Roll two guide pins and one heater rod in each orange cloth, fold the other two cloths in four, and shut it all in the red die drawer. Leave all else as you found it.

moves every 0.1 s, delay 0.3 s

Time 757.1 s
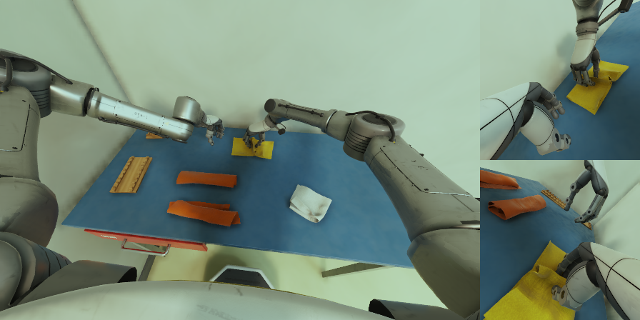C550 R518647396498600500400498509016t517538631i524569634m507572634r488571631e583568323 L473626384500600498454498411039t514477634i525422635m507422636r488421632e391535324 E506550

Rt499497501i500501501
Rt499496502r500498500
Rr500498500
Rt499496502i500502501
Rt499496501
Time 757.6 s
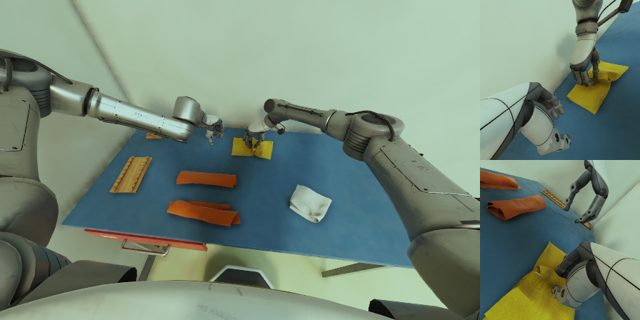C550 R518647396498600500400498509014t517538632i524567634m507570634r488567632e583568323 L473626384500600498454498411039t514477634i525422635m507422636r488421632e391535324 E506550

R500501499r500501500
R499501499t499495502i501501501m500500501r500504500
R499501499i501502501m500499501
R499501499t499495501
Rt499495501
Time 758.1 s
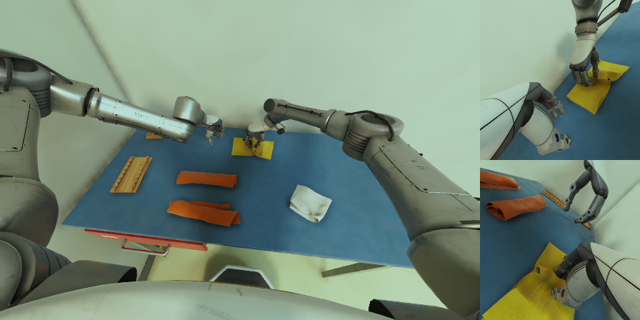C550 R517647396498600500400498509017t516536633i524568635m507570635r488566632e583568324 L473626384500600498454498411039t514477634i525422635m507422636r488421632e391536324 E506550

R500502498
Rt500500501i500498500m500498500r500498500
Rt501504500i500495500m500495500r500494500
Ri500494500m500494500
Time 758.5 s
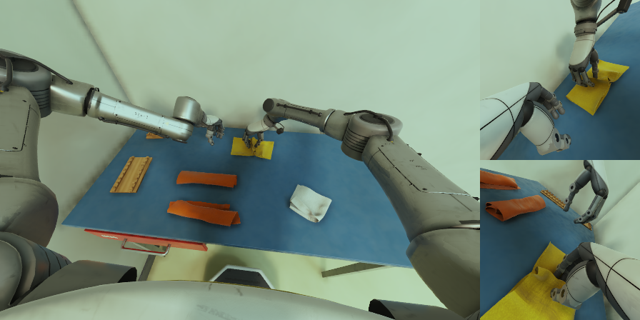C550 R517647396498600500400498509019t516533634i525569636m507569635r488570632e582568324 L473626384500600498454498411039t514477634i525422635m507422636r488421632e391536324 E506550

Rt501505500i500494500m500494500r500494500
Rt501505500i500494500m500494500r500494500
Ri500494500m500494500r500494500
Rt501506499i500493499m500493499r500494500
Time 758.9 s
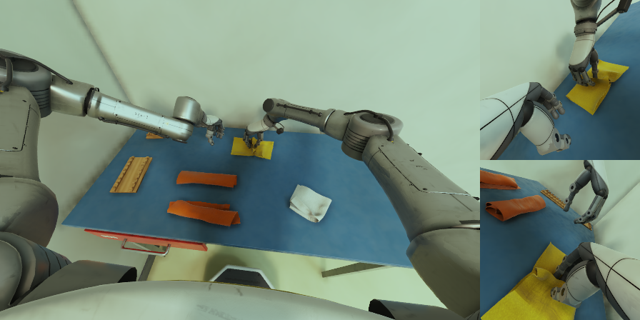C550 R517647396498600500400498509013t516535634i525564636m507565636r488564632e582568324 L473626384500600498454498411039t514477634i525422635m507422636r488421632e391536324 E506550

Rt501506499i500493499m500493499r500494500
Rt501506500i500493499m500493499r500494500
Rt500501500m500494500r500495499
Rt501505499i499496499m499497499
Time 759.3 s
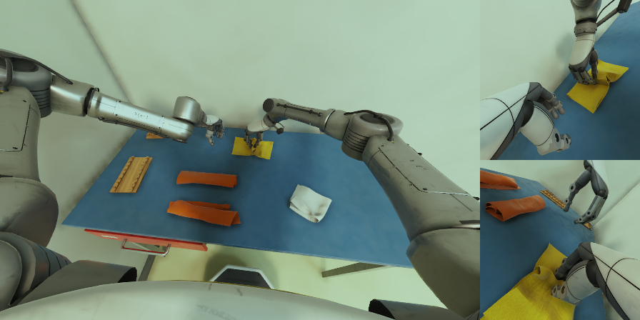C550 R517647396498600500400498509004t516538635i525558636m507559636r488557632e582568324 L473626384500600498454498411039t514477634i525422635m507422636r488421632e391536324 E506550

Rt502514496i497492497m499495497
Rt503521493i497490496m499493496
Rt503523492i497488495
Rt503522492
Rt503522493
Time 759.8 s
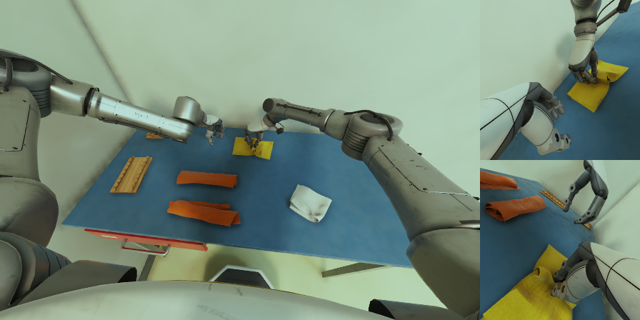C550 R517646396498600500400498509001t516538635i526555636m507556636r488552631e582567324 L473626385500600498454498411039t514477634i525422635m507422636r488421632e392536324 E506550

Rt502522493
Rt502522493i496490496
Rt502522492
Rt502521493
Rt503522492
Rt503522493
R501501498t503522492
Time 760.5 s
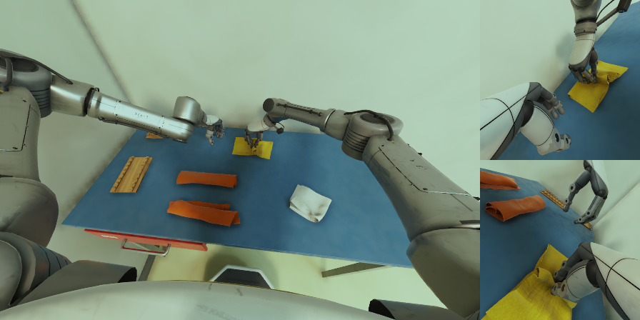C550 R517646396498600500400498509000t517539635i525553635m507555636r488552631e582567324 L473626385500600498454498411039t514477634i525422635m507422636r488421632e391536324 E506550

R501498498t503522492
R500495498t503522492e497497501
R500492498t503522492e497494502
R500490498t502522493m499493497
R501488498t502521493
R501487499t502521493
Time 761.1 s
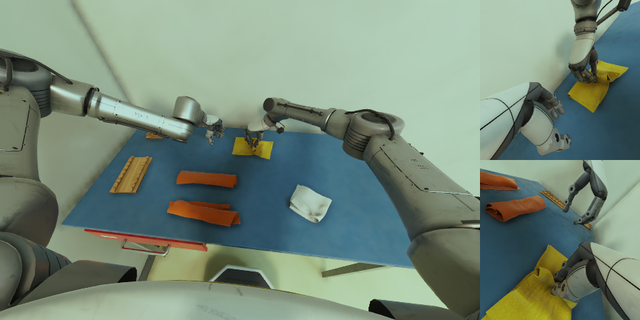C550 R517646396498600500400498509000t517539635i525553635m507555636r488552631e583566324 L473626384500600498454498411039t514477634i525422635m507422636r488421632e391535323 E506550

R501486499t502521492i497489495m500493497
R500485498t502521492
R501484498t502521492
R501483498t502521492
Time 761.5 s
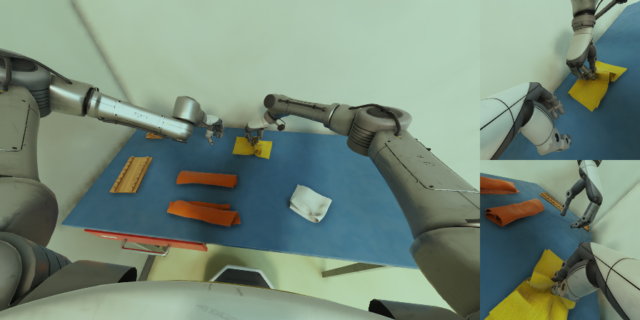C550 R517641396498600500400498509000t517540635i525553635m506554636r488552631e584563324 L473626384500600498454498411039t514477634i525422635m507422636r488421632e391535323 E506550

R501483498t502521492
R501488498t502521492
Rt502521492
Rt502521492
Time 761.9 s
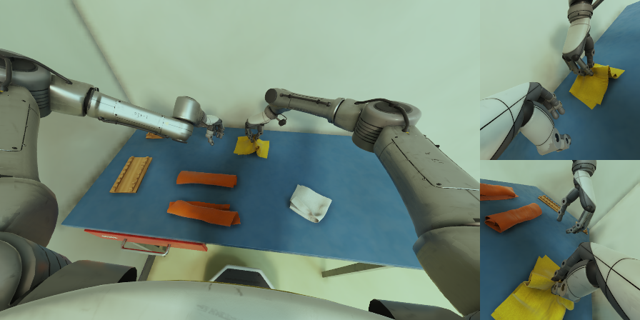C550 R517635396498600500400498509000t517541635i525554636m506554636r488552631e586560324 L473626384500600498454498411039t514477634i525422635m507422636r488421632e391535323 E506550

Rt502521492
R500498498t502521492
R500493497t502521492
R500487497t502521492
R501484496t502521492e501490500
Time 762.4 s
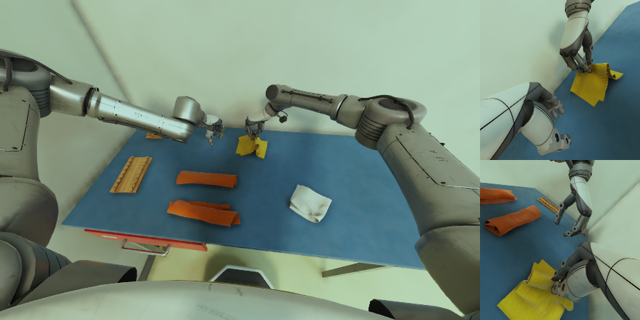C550 R517632395498600500400498509000t517541635i525554636m506554636r488552631e587558324 L473626384500600498454498411039t514477634i525422635m507422636r488421632e391535323 E506550

R501484495t502521492
R501484494t502521492
R501485493t502521492
R501485492t502521492
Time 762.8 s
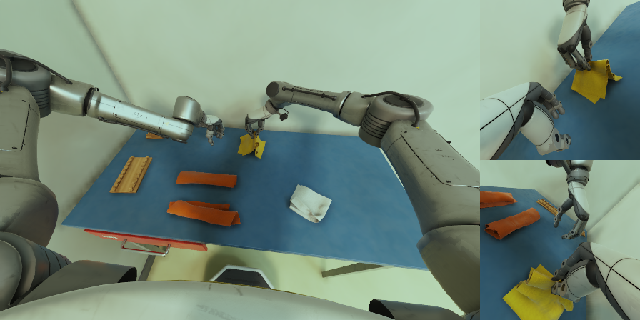C550 R517628395498600500400498509000t517541635i525554636m506554636r488552631e588555324 L473626384500600498454498411039t514477634i525422635m507422636r488421632e391535323 E506550

R501486490t502521492
R502486488t502521492
R502487486t502521492
R503487485t502521492
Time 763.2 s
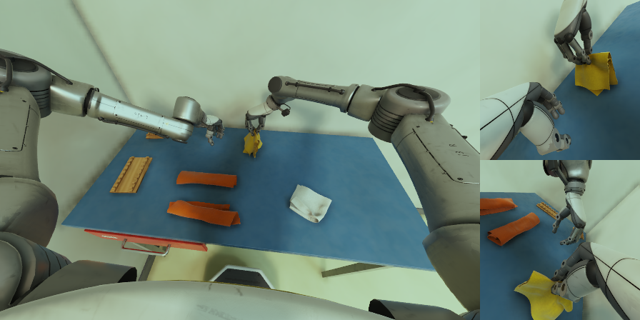C550 R517622393498600500400498509000t517541635i525554636m506554636r488552631e591551323 L473627384500600498454498411039t514477634i525422635m507422636r488421632e391536323 E506550

R503488485t502521492e508489497
R502492490t502521492
Rt502521492
Rt502521492
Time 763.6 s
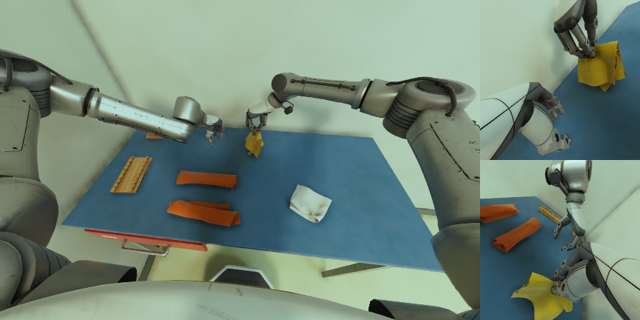C550 R517617388498600500400498509000t517541635i525554636m506554636r488552631e597546321 L473627384500600498454498411039t514477634i525422635m507422636r488421632e391536323 E506550

Rt502521492
Rt502521492
Rt502521492
Rt502521492
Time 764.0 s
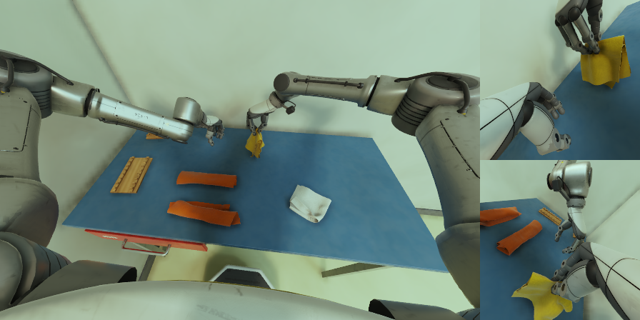C550 R518616385498600500400498509000t517541635i525554636m506554636r488552631e598544321 L473627384500600498454498411039t514477634i525422635m507422636r488421632e391536324 E506550

Rt502521492
Rt502521492
Rt502521492
Rt502521492
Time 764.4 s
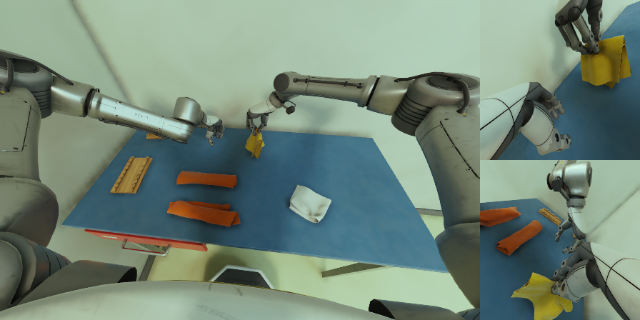C550 R518616385498600500400498509000t517541635i525554636m506554636r488552631e598544320 L473627384500600498454498411039t514477634i525422635m507422636r488421632e391536324 E506550

Rt502521492
R502498499t502521492
R506493504t502521492
R510487509t502521492
R512484511t502521492
R512484512t502521492
R512484512t502521492
R512485512t502521492
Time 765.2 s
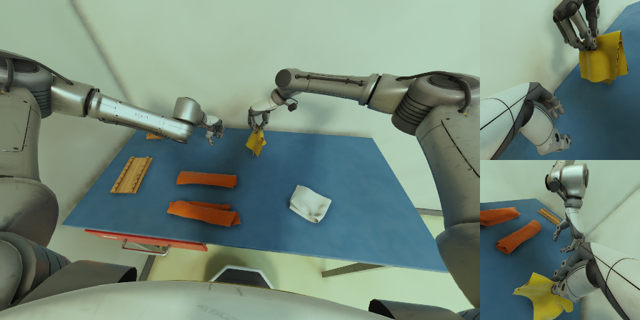C550 R520613388498600500400498509000t517541635i525554636m506554636r488552631e598544320 L473627384500600498454498411039t514477634i525422635m507422636r488421632e391536324 E506550

R512485512t502521492
R511486510t502521492
R507490506t502521492
R503496501t502521492
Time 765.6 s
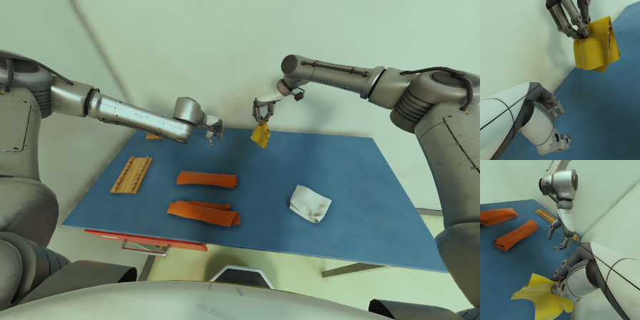C550 R525607393498600500400498509000t517541635i525554636m506554636r488552631e597543321 L473627384500600498454498411039t514477634i525422635m507422636r488421632e391536324 E506550

Rt502521492
Rt502521492
Rt502521492
Rt502521492
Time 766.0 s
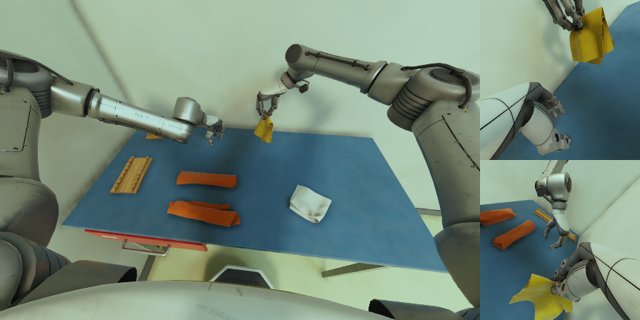C550 R528603397498600500400498509000t517541635i525554636m506554636r488552631e596542321 L473627384500600498454498411039t514477634i525422635m507422636r488421632e391536324 E506550

Rt502521492 B497500500
Rt502521492 B490500500
Rt502521492 B480500500
Rt502521492 B470500500
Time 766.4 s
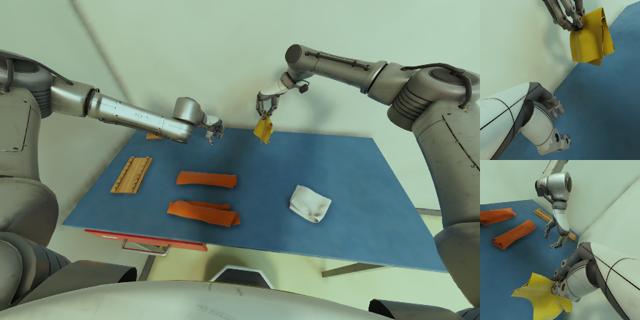C550 R528603397498600500400498509000t517541635i525554636m506554636r488552631e596542321 L473627384500600498454498411039t514477634i525422635m507422636r488421632e391536323 E506550

Rt502521492 B461500500
Rt502521492 B454500500
Rt502521492 B447500500
Rt502521492 B441500500
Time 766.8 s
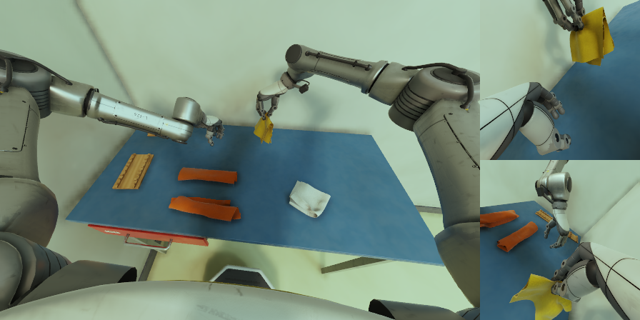C551 R528603396498600499400498509000t517541635i525554636m506554636r488552631e596541319 L473627383500600498454498411039t514477634i525421635m507422636r488421632e391536322 E506550

Rt502521492 B436500500
Rt502521492 B433500500
Rt502521492 B431501500
Rt502521492 B430501500
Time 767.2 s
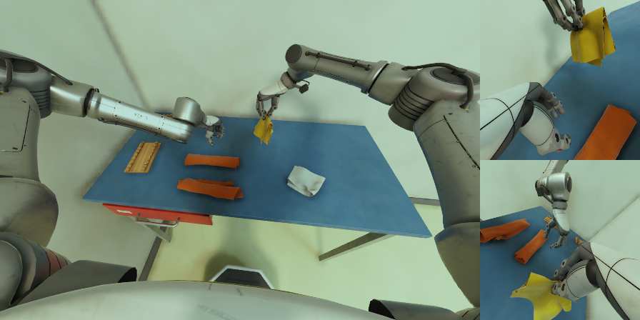C551 R528603396498600500400498509000t517541635i525554636m506554636r488552631e596542321 L473627384500600498454498411039t514477634i525421635m507422636r488421632e391536323 E506550

Rt502521492 B430500500
Rt502521492 B432500500
Rt502521492 B436500500
Rt502521492 B440500500
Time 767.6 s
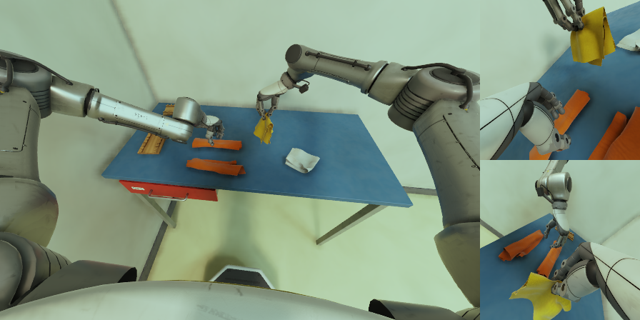C550 R528603397498600500400498509000t517541635i525554636m506554636r488552631e596542322 L473627384500600498454498411039t514477634i525422635m507422636r488421632e391536324 E506550

Rt502521492 B446500500
Rt502521492 B453500500
Rt502521492 B461500500
Rt502521492 B469500500
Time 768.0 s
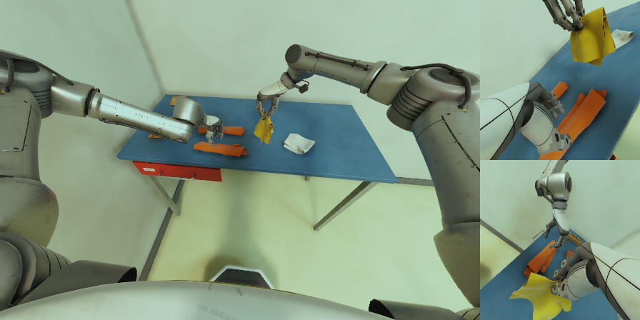C550 R528603397498600500400498509000t517541635i525554636m506554636r488552631e596542322 L473627385500600498454498411039t514477634i525422635m507422636r488421632e391536324 E506550

Rt502521492 B478500500
Rt502521492 B488500500
Rt502521492
Rt502521492
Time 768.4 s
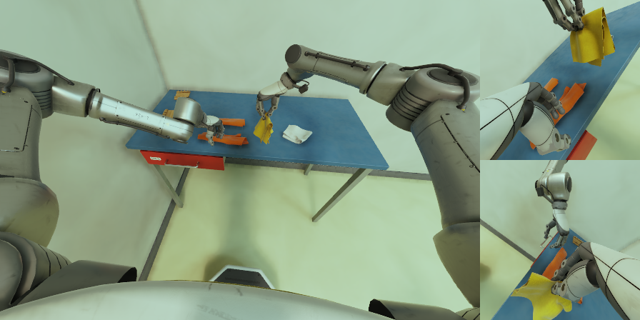C550 R528603398498600500400498509000t517541635i525554636m506554636r488552631e596542323 L473627385500600498454498411039t514477634i525422635m507422636r488421632e392536325 E506550

Rt502521492
Rt502521492
Rt502521492
Rt502521492
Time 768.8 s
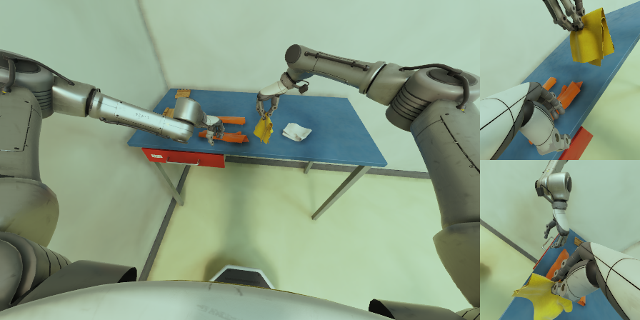C551 R528604397498600500400498509000t517541635i525554636m506554636r488552631e596542321 L473627385500600498454498411039t514477634i525421635m507422636r488421632e391536324 E506550

Rt502521492
Rt502521492
Rt502521492
Rt502521492
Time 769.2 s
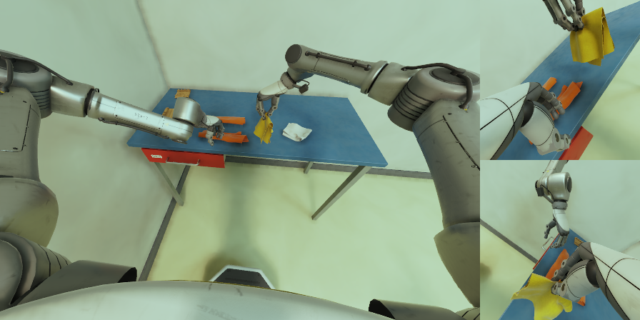C550 R528603397498600500400498509000t517541635i525554636m506554636r488552631e596542322 L473627384500600498454498411039t514477634i525422635m507422636r488421632e391536324 E506550

Rt502521492
Rt502521492
Rt502521492
Rt502521492
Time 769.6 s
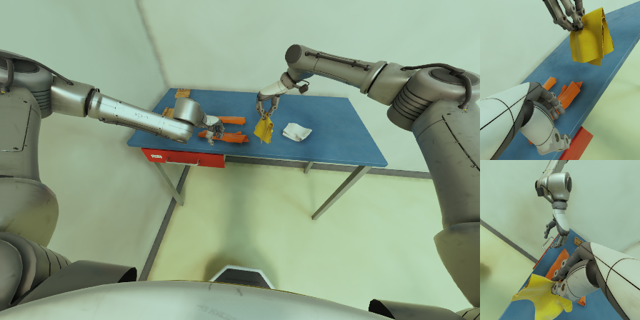C551 R528603397498600500400498509000t517541635i525554636m506554636r488552631e596542321 L473627384500600498454498411039t514477634i525421635m507422636r488421632e391536323 E506550

Rt502521492
Rt502521492
Rt502521492
Rt502521492 L495499495502499499500i500501500
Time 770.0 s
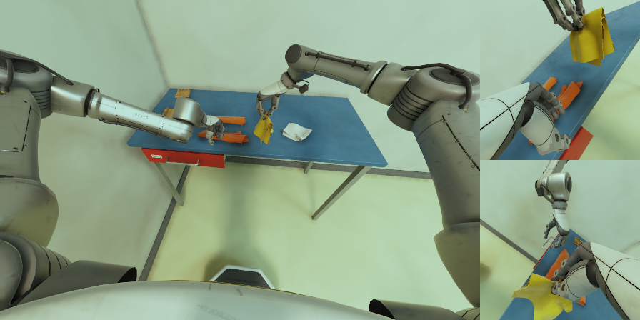C550 R528603397498600500400498509000t517541635i525554636m506554636r488552631e596542321 L473627384500600498454498411039t514477634i525422635m507422636r488421632e391536324 E506550

Rt502521492 L480501486508496497500
Rt502521492 L467504478513493495500t500499500m500501500r500501500
Rt502521492 L461506476514491493500
Rt502521492 L461508478514491493500r500502500
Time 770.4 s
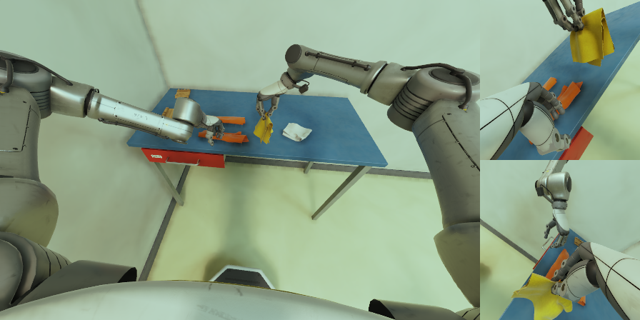C550 R528603397498600500400498509000t517541635i525554636m506554636r488552631e596542321 L472627384500600499454499411039t514477634i525422635m507422636r488421632e390537323 E506550

Rt502521492 L463511482515492494500t500495499i500503499m500502499e468531463
Rt502521492 L463514485515493495500t500499500i500501500m500501500e472528463
Rt502521492 L462518486516493495500e476530463
Rt502521492 L460523486516493495500e480530464
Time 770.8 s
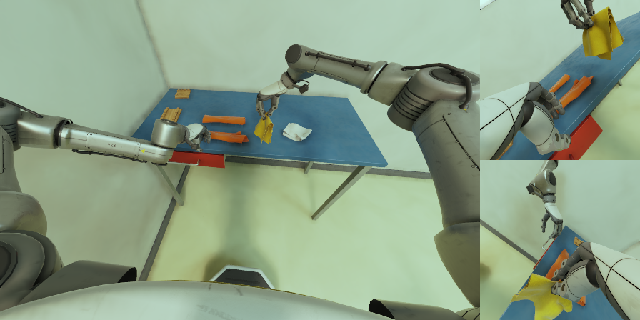C550 R528603397498600500400498509000t517541635i525554636m506554636r488552631e596542322 L458629376507598519466520408037t514476634i525422635m507423636r488422632e372550308 E506550

Rt502521492 L459528487516494496500e486531468
Rt502521492 L462532488517494496500e491532473
Rt502521492 L468533490517494496500
Rt502521492 L474531493515495496500
